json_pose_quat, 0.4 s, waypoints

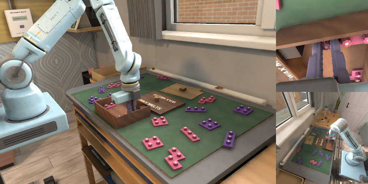R 408 -242 50, 0 0 -100, -100 -1 0, 12. Base. Camera 17 -918 431, 49 79 -37, 83 -55 -8
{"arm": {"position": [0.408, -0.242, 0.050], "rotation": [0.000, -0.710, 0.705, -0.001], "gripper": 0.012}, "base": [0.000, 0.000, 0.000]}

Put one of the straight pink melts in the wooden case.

{"arm": {"position": [0.405, -0.246, 0.033], "rotation": [0.000, -0.709, 0.705, -0.002], "gripper": 0.009}}
